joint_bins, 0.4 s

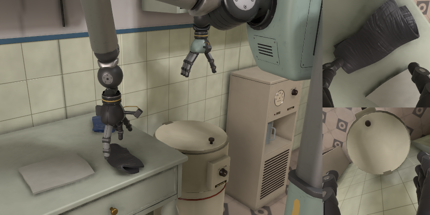R joints 107 -7 -127 60 -62 33 70, 624 20 1049, 0 0 -100, 0 100 0, 126, tips 0 -75 145, 23 74 147, 0 74 147, -23 74 147. L joints -19 109 -28 120 -38 -5 82, 303 498 917, 2 -1 -100, -83 55 -2, 110, tips 0 64 145, 23 -103 129, 0 -63 147, -23 -101 131. Torso joints 847. Camera -634 701 1393, 87 -34 -34, -37 -93 0

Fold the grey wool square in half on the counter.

128 128 128 128 128 128 128 255 128 128 128 128 128 128 128 128 128 128 128 128 131 116 136 127 113 121 186 225 128 128 128 128 128 128 128 128 128 128 128 128 128
